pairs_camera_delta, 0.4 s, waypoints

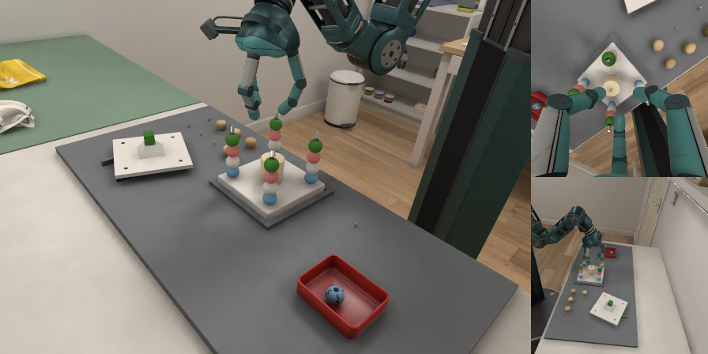R -1 -124 638, -5 83 56, 52 -45 72, 45, tips 0 -31 153, 27 15 152, -27 15 153. Base. Camera 429, 5 -83 -56

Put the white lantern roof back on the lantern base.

position x=-143 y=-1 z=+46 rotation rx=-0.2 ry=+3.4 rz=+2.8 grip=-1 thumb thumb_x=+0 thumb_y=+0 thumb_z=+0 index index_x=+0 index_y=+0 index_z=+0 middle middle_x=+0 middle_y=+0 middle_z=+0 | base forward=+0 left=+0 turn_left=+0.0
